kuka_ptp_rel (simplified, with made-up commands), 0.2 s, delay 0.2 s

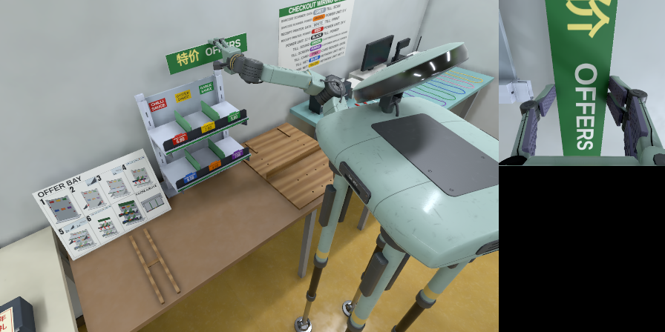R joints 15 114 -60 101 -144 79 -22, 759 357 583, 94 34 -1, 1 0 100, 74. Torso joints 615. Base. Camera -388 523 983, 73 -17 -66, -27 -96 -5

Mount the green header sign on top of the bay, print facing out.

PTP_REL {A1 -8.79, A2 0.49, A3 -3.21, A4 -6.13, A5 -2.79, A6 1.46, A7 0.15}
GRIP(64.1)
